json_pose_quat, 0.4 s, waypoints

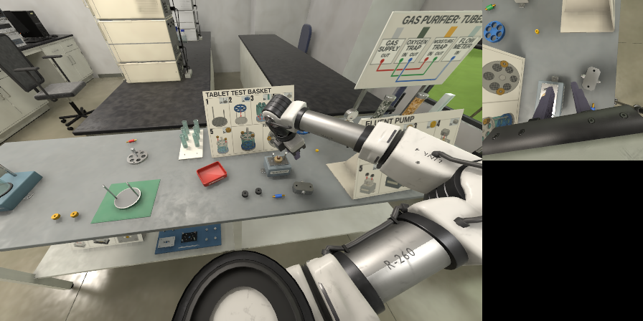R 694 -177 148, 23 -43 -87, -89 -46 0, 33. Base. Camera 251 2 557, 70 2 -72, 3 -100 0
{"arm": {"position": [0.694, -0.177, 0.148], "rotation": [0.128, 0.827, -0.504, 0.215], "gripper": 0.033}, "base": [0.000, 0.000, 0.000]}

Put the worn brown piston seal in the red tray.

{"arm": {"position": [0.738, -0.142, 0.122], "rotation": [0.160, 0.739, -0.626, 0.191], "gripper": 0.032}}
